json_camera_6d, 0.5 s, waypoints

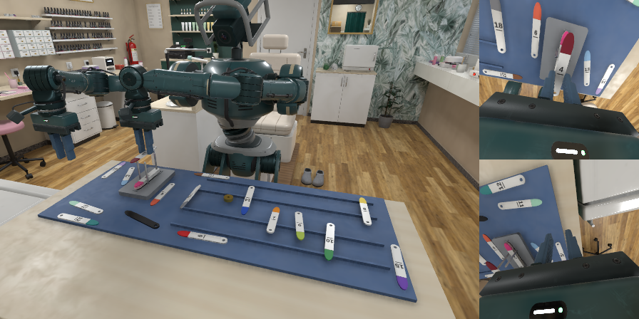R -489 -13 766, 0 90 43, -96 -12 26, 25. L -279 -30 811, 0 90 43, -96 -12 26, 17. Base. Camera 442, 0 -90 -43
{"right": {"position": [-0.489, -0.013, 0.766], "rotation": [-0.284, 0.414, -0.865, -0.959, -0.118, 0.258], "gripper": 0.025}, "left": {"position": [-0.279, -0.030, 0.811], "rotation": [-0.282, 0.411, -0.867, -0.959, -0.119, 0.256], "gripper": 0.017}, "base": [0.000, 0.000, 0.000]}

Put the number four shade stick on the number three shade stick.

{"right": {"position": [-0.489, -0.013, 0.766], "rotation": [-0.284, 0.414, -0.865, -0.959, -0.118, 0.258], "gripper": 0.025}, "left": {"position": [-0.280, -0.011, 0.819], "rotation": [-0.280, 0.412, -0.867, -0.960, -0.118, 0.254], "gripper": 0.000}, "base": [0.000, 0.000, 0.000]}
